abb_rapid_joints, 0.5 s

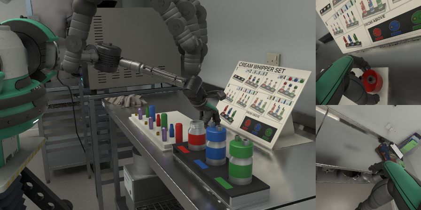R joints 120 96 -73 121 -91 101 -146, 339 -403 397, -1 0 -100, 98 -19 -1, 96, tips 15 -12 123, 21 106 124, 4 106 125, -13 107 122, -28 104 102. L joints 82 51 -98 74 49 -66 88, 601 397 33, 0 0 -100, -65 -76 0, 67, tips 15 -6 124, 24 -87 125, 6 -88 125, -10 -40 66, -21 -40 59. Torso joints 346. Base. Camera 351 -692 426, 5 97 -25, 100 -6 -3
T_ROB_R: MoveAbsJ [120.2,95.5,-72.6,121.2,-90.5,100.5,-146.1], vmax, fine, tool0;
T_ROB_R: g_MoveTo 96.0;
T_ROB_R: Set_thumb [15.0,-12.0,123.1];
T_ROB_R: Set_index [21.1,105.6,124.2];
T_ROB_R: Set_middle [4.0,106.3,125.3];
T_ROB_R: Set_ring [-12.5,106.7,121.6];
T_ROB_R: Set_little [-28.1,104.4,102.2];
T_ROB_L: MoveAbsJ [82.0,50.6,-98.5,74.0,49.1,-66.3,88.2], vmax, fine, tool0;
T_ROB_L: g_MoveTo 66.6;
T_ROB_L: Set_thumb [15.3,-6.0,124.5];
T_ROB_L: Set_index [23.5,-87.4,125.3];
T_ROB_L: Set_middle [6.4,-87.8,125.0];
T_ROB_L: Set_ring [-9.9,-40.4,65.8];
T_ROB_L: Set_little [-21.1,-39.5,59.3];
Set_torso [345.6];
Set_base [0.0,0.0,0.0];

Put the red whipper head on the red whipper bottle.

T_ROB_L: MoveAbsJ [81.8,50.6,-98.5,74.0,49.0,-66.2,88.4], vmax, fine, tool0;
T_ROB_L: g_MoveTo 56.1;
T_ROB_L: Set_thumb [15.3,-11.0,124.5];
T_ROB_L: Set_index [23.5,-81.4,125.3];
T_ROB_L: Set_middle [6.4,-82.8,125.0];
T_ROB_L: Set_ring [-9.9,-40.4,65.9];
T_ROB_L: Set_little [-20.8,-39.5,59.3];
